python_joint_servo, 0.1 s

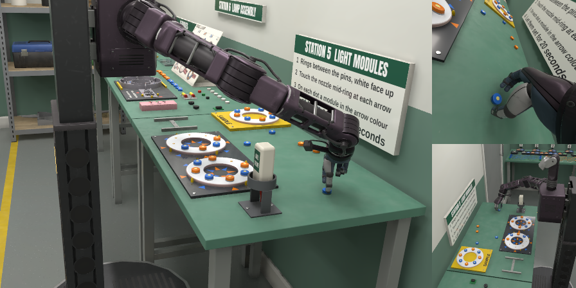R joints 59 60 -83 51 132 -58 -90, 491 -397 806, 0 0 -100, 50 86 0, 43, tips 13 11 105, 20 67 105, 6 66 105, -8 33 55, -18 33 50. Torso joints 674. Base. Camera -170 -1339 1303, 33 88 -34, 94 -34 4
arm.servo_j([1.032, 1.048, -1.450, 0.889, 2.311, -1.018, -1.578])
arm.gripper.move(0.043)
arm.move_thumb(0.013, 0.011, 0.105)
arm.move_index(0.020, 0.067, 0.105)
arm.move_middle(0.006, 0.066, 0.105)
arm.move_ring(-0.008, 0.033, 0.055)
arm.move_little(-0.018, 0.033, 0.050)
torso.move(0.674)
base.move(0.000, 0.000, 0.000)

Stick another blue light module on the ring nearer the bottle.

arm.servo_j([1.026, 1.043, -1.449, 0.883, 2.311, -1.014, -1.583])
arm.gripper.move(0.039)
arm.move_thumb(0.013, 0.018, 0.105)
arm.move_index(0.020, 0.061, 0.105)
arm.move_middle(0.006, 0.060, 0.105)
